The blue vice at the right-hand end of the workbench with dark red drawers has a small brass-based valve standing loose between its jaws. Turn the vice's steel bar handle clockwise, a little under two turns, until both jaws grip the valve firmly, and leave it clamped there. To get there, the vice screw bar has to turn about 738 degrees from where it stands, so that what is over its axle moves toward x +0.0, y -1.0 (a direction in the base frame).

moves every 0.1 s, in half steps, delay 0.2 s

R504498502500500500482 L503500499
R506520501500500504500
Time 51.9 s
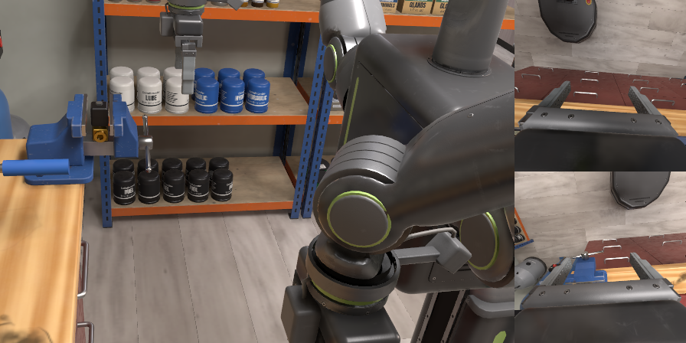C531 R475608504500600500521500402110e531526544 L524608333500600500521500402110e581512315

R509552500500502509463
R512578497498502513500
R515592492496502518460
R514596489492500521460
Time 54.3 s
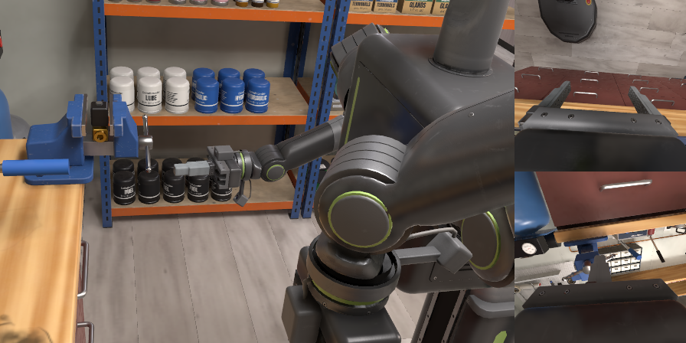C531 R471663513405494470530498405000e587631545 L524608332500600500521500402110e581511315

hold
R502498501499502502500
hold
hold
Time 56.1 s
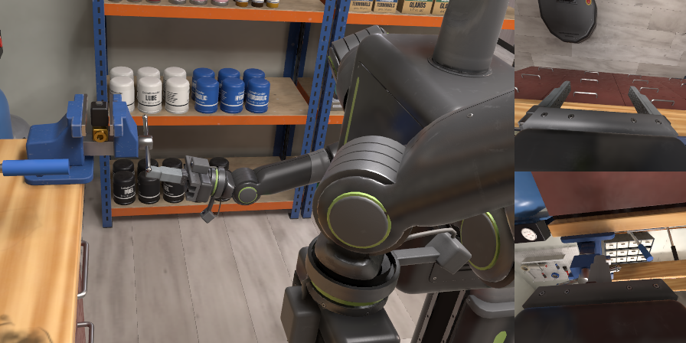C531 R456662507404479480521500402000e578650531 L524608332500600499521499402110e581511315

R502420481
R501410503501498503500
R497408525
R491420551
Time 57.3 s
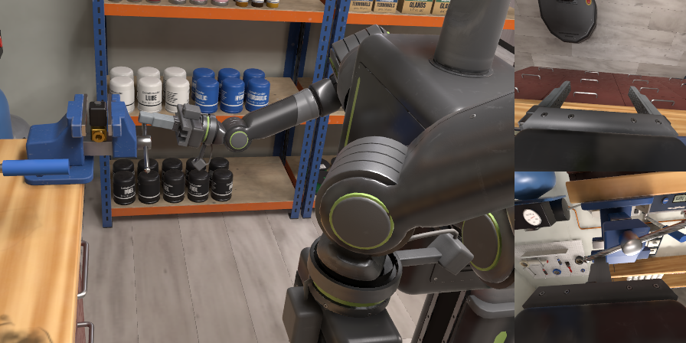C531 R450644530405478478522501402000e567624556 L524608332500600500521500402110e581511315

R510590456
R515568432
R518538416
R520502410
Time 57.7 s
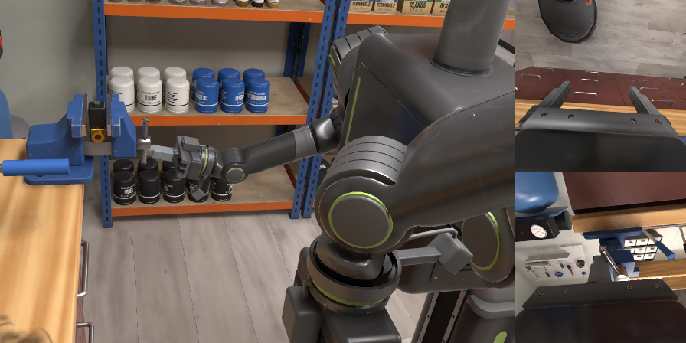C531 R451662524405478479521500402000e569642543 L524608333500600500521500402110e581511315

R520472410 L503500499
R517442422 L504500497
R511420443 L504500495
R507404477 L504500497
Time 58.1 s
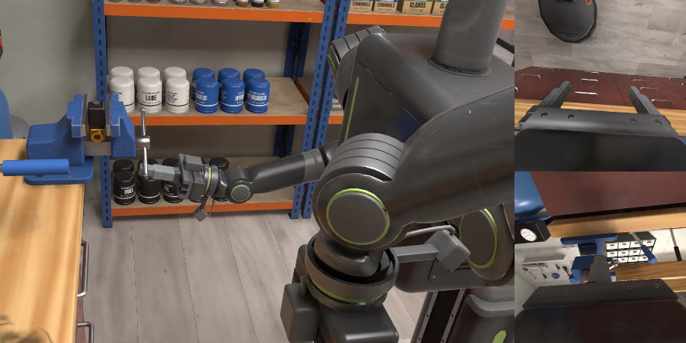C531 R454661506404479480520500402000e575651531 L524608333500600499521499402110e581511315

R501402507
R495412533
R490428557
R486456577
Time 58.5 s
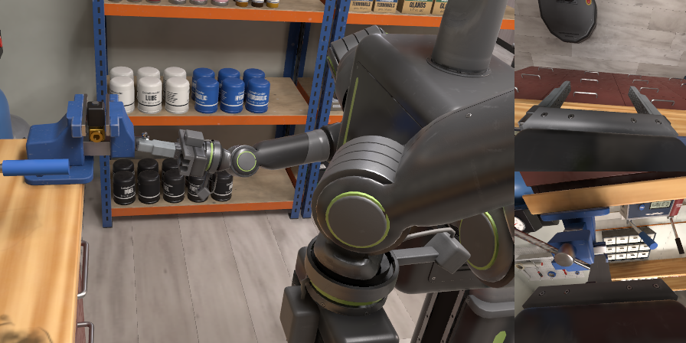C531 R454642504404480479521500402000e575644538 L524608333500600499521499402110e581511315

R482486589
R481518586 L503498499
R482546580
R487572560
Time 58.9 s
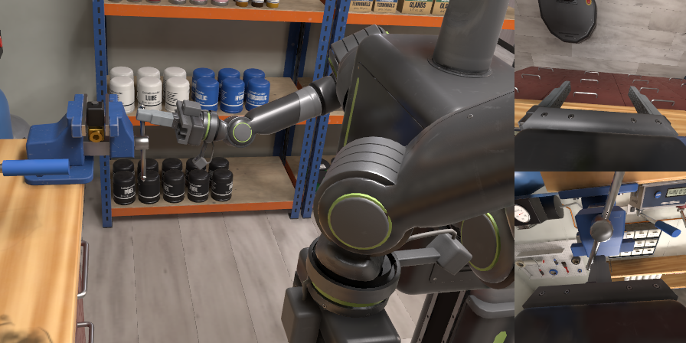C531 R450635520405479478522500402000e567623557 L524609332500600500521500402110e581511315

R491592538
R499600506
R506598478
R510580460
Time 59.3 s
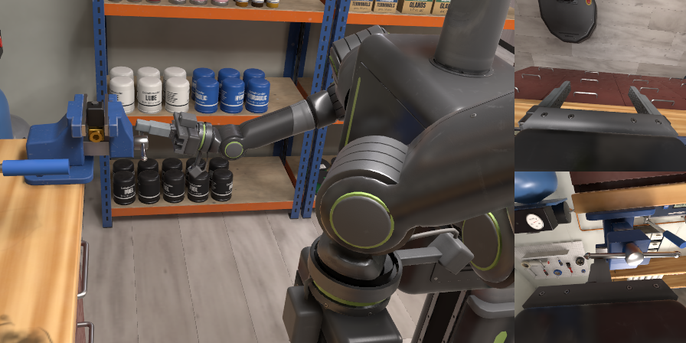C531 R448650530405477478522501403000e566630553 L524608332500600500521500402110e581511315

R511558454 L502500501
R510530456
R510516460
R509508467
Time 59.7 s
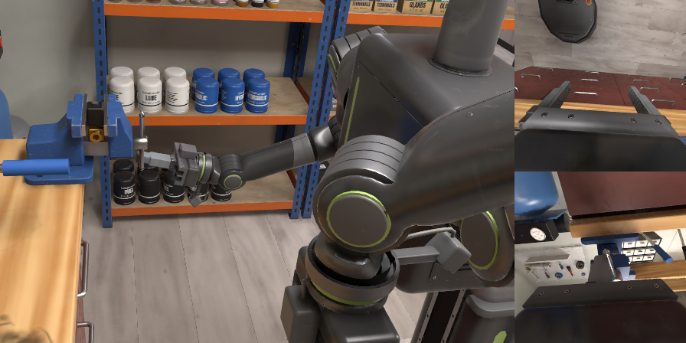C531 R450664522405478479521500402000e568645540 L524608333500600499521499402110e581511315

R509508471
R509506471 L501500498
R509506467
R508506469 L502502490
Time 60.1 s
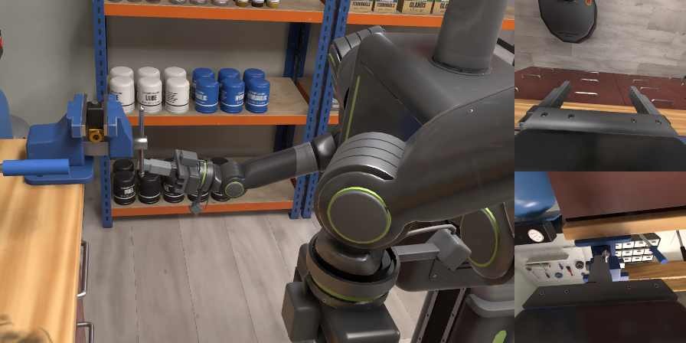C531 R451665518404478481520499402000e570649535 L524608333500600499521499402110e581511315

L503502488
hold
hold
R504504500
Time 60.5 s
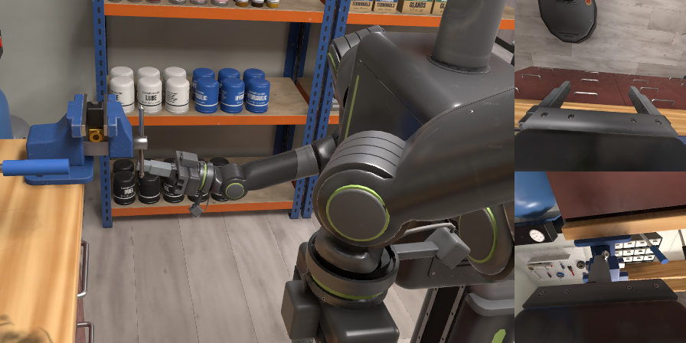C531 R451665517404477482519498402000e571650534 L524608333500600499521499402110e581513313

R508502526
R529502536
R558500541503498499540
R581500545500500500540 L504496511
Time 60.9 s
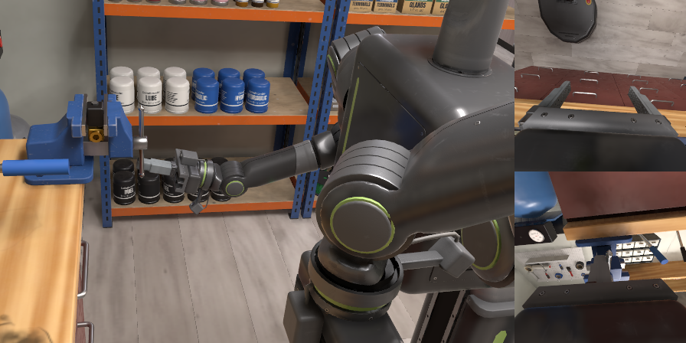C531 R451665519404479480521500402000e570648536 L524609331500600500522500402110e582513313

R585500540500500500540
R568498524500500500540 L503500499
R546496506499500502540
R522498500499500502540
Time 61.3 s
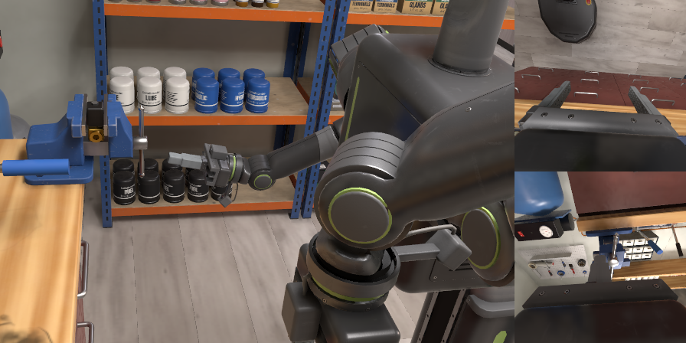C531 R468665529404480480521500402004e581638543 L524608333500600499521499402110e581511316

R506500496500498500540 L504500495
R502500496500498500540
R503500499502500501540
R502498501502500501540 L502500501
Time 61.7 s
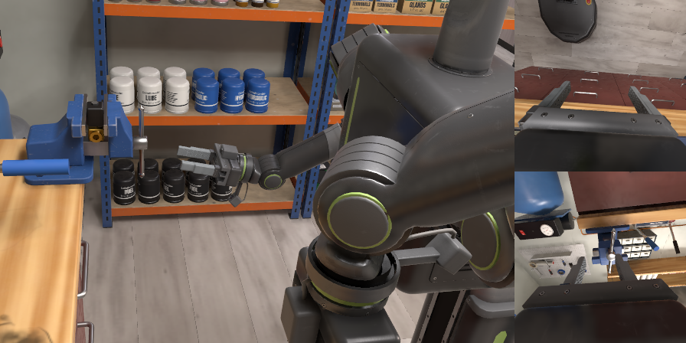C531 R472665528404479479522500402062e585635543 L524608332500600500521500402110e581511315

R502498501500500500526
hold
hold
hold
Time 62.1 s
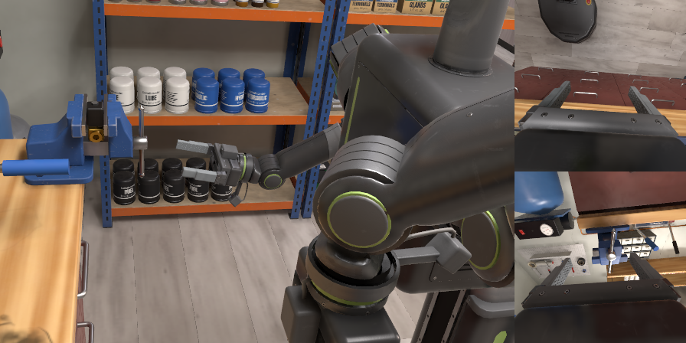C531 R472665529404479479521500402110e585635543 L524608333500600499521499402110e581511315

hold
hold
hold
hold
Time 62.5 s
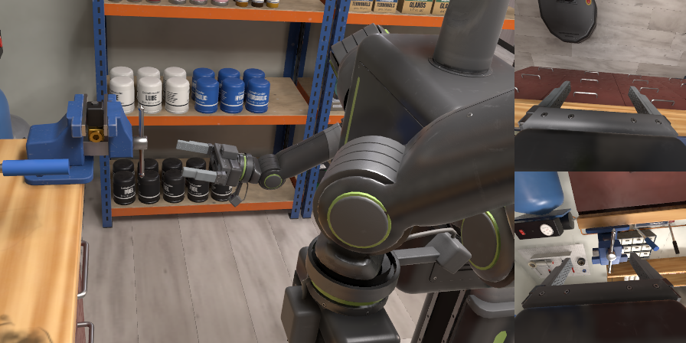C531 R472665529404479479521500402110e585635543 L524608332500600500521500402110e581511315

hold
hold
hold
hold
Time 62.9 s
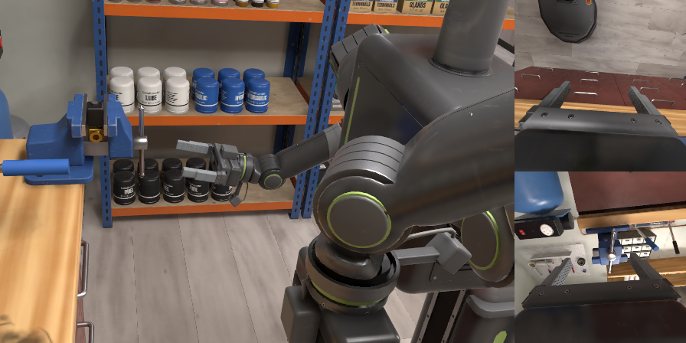C531 R472665529404479479521500402110e585635543 L524608332500600500521500402110e581511315

done
